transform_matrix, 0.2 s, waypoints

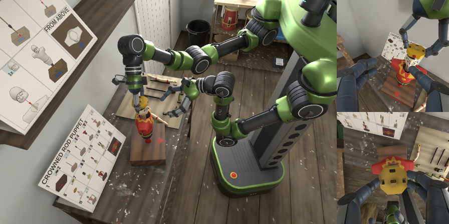R 713 80 1152, 0 -1 -100, -12 -99 1, 53, tips 0 -34 145, 12 36 146, -12 36 146. L 601 129 1158, 87 24 -43, 26 -97 -1, 69, tips 0 44 146, 12 -42 146, -12 -42 147. Base. Camera 655 703 1877, -6 -60 -80, -99 14 -4
right matrix: 0.993 -0.117 0.000 0.713 -0.117 -0.993 -0.010 0.080 0.002 0.010 -1.000 1.152; gripper: 0.053; thumb: 0.000 -0.034 0.145; index: 0.012 0.036 0.146; middle: -0.012 0.036 0.146
left matrix: 0.415 0.261 0.871 0.601 0.106 -0.965 0.239 0.129 0.903 -0.007 -0.429 1.158; gripper: 0.069; thumb: 0.000 0.044 0.146; index: 0.012 -0.042 0.146; middle: -0.012 -0.042 0.147
base: 0.000 0.000 0.000

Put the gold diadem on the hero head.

right matrix: 0.994 -0.108 -0.001 0.714 -0.108 -0.994 -0.010 0.080 0.001 0.010 -1.000 1.146; gripper: 0.038; thumb: 0.000 -0.011 0.138; index: 0.012 0.016 0.142; middle: -0.012 0.016 0.142
left matrix: 0.416 0.261 0.871 0.601 0.105 -0.965 0.239 0.129 0.903 -0.008 -0.429 1.158; gripper: 0.068; thumb: 0.000 0.043 0.146; index: 0.012 -0.043 0.146
